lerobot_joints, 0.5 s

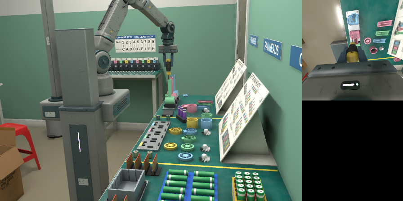R joints 31 29 -4 96 2 55 -33, 495 -293 1057, 1 0 -100, -4 -100 0, 31. Torso joints 582. Base. Camera -1285 -548 1285, 95 20 -24, 20 -98 -4
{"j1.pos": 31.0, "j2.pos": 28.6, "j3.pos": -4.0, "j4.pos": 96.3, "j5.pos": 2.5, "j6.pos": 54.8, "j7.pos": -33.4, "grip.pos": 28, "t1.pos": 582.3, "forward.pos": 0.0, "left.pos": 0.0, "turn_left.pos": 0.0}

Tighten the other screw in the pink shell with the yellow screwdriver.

{"j1.pos": 19.9, "j2.pos": 30.1, "j3.pos": -19.5, "j4.pos": 96.2, "j5.pos": 11.3, "j6.pos": 55.5, "j7.pos": 26.6, "grip.pos": 0, "t1.pos": 582.1, "forward.pos": 0.0, "left.pos": -0.1, "turn_left.pos": 0.0}
